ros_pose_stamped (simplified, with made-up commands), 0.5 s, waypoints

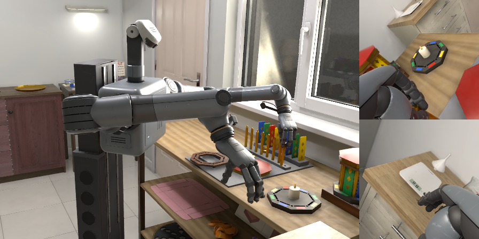R 500 -329 226, 0 0 -100, 85 -53 0, 96, tips 17 -13 122, 29 106 123, 6 107 125, -18 107 121. L 596 368 131, 0 -1 -100, -42 91 -1, 2, tips 17 -37 123, 24 -53 124, 6 -58 124, -13 -40 62. Base. Camera 601 -1248 665, -28 92 -27, 96 29 2
right_pose: {position: {x: 0.4998, y: -0.3286, z: 0.2265}, orientation: {x: -0.874, y: -0.487, z: -0.002, w: 0.001}}
right_gripper: {position: 0.0960}
right_thumb: {thumb_x: 0.0169, thumb_y: -0.0127, thumb_z: 0.1219}
right_index: {index_x: 0.0291, index_y: 0.1060, index_z: 0.1235}
right_middle: {middle_x: 0.0056, middle_y: 0.1070, middle_z: 0.1246}
right_ring: {ring_x: -0.0180, ring_y: 0.1068, ring_z: 0.1211}
left_pose: {position: {x: 0.5964, y: 0.3678, z: 0.1311}, orientation: {x: -0.216, y: 0.976, z: -0.005, w: 0.000}}
left_gripper: {position: 0.0019}
left_thumb: {thumb_x: 0.0171, thumb_y: -0.0367, thumb_z: 0.1227}
left_index: {index_x: 0.0240, index_y: -0.0526, index_z: 0.1239}
left_middle: {middle_x: 0.0056, middle_y: -0.0575, middle_z: 0.1245}
left_ring: {ring_x: -0.0132, ring_y: -0.0403, ring_z: 0.0618}
base: {forward: 0.0000, left: 0.0000, turn_left: 0.000}

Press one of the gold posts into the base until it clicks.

right_pose: {position: {x: 0.4997, y: -0.3286, z: 0.2265}, orientation: {x: -0.874, y: -0.487, z: -0.002, w: 0.001}}
left_pose: {position: {x: 0.5966, y: 0.3678, z: 0.1399}, orientation: {x: -0.216, y: 0.976, z: -0.005, w: 0.000}}
left_gripper: {position: 0.0000}
left_thumb: {thumb_x: 0.0182, thumb_y: -0.0496, thumb_z: 0.1188}
left_index: {index_x: 0.0231, index_y: -0.0463, index_z: 0.1213}
left_middle: {middle_x: 0.0056, middle_y: -0.0485, middle_z: 0.1213}
left_ring: {ring_x: -0.0132, ring_y: -0.0403, ring_z: 0.0580}
